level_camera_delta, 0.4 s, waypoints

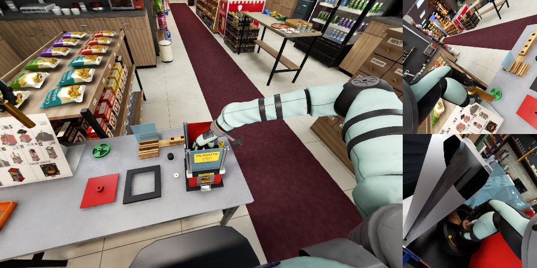R 16 494 335, 0 100 0, -99 0 -14, 19, tips 13 24 105, 18 56 105, 4 55 106. L -487 237 299, 0 100 0, -6 0 -100, 12, tips 13 -26 104, 18 -52 105, 3 -49 105. Base. Head -12 45. Camera 669, 1 75 66, 100 -2 0

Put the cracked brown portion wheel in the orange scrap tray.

R500500500500500500483t501508498i499495499m500496500 L500499500500500500488t502485495i499513495m501503498 B500500500 E501500
